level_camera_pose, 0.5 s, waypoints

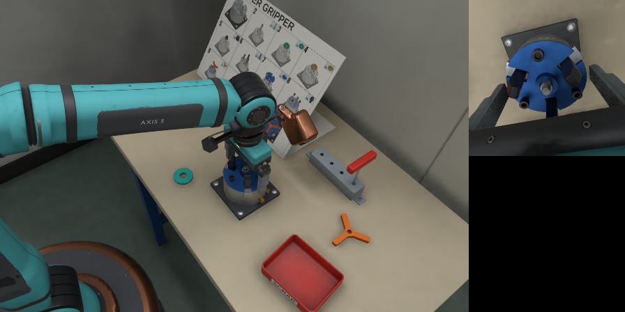R 28 756 550, 0 100 0, -59 0 81, 110. Camera 840, 0 79 62, 100 0 0
R507689387500600500441500581110

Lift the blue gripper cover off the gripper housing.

R507689387500600500441500581093
